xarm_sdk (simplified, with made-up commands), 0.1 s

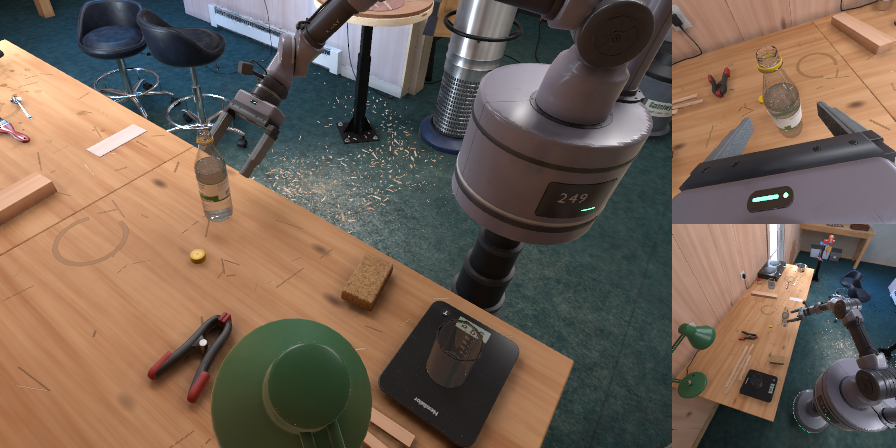R -32 -695 128, 54 -59 -60, -74 -68 0, 110. Camera 755 -600 707, -70 13 -70, 14 99 5
arm.set_servo_cartesian([-31.6, -695.4, 128.2, -179.6, -53.0, -47.8])
arm.set_gripper_position(847)

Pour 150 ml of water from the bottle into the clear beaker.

arm.set_servo_cartesian([-12.9, -717.4, 105.1, -180.4, -53.9, -47.6])
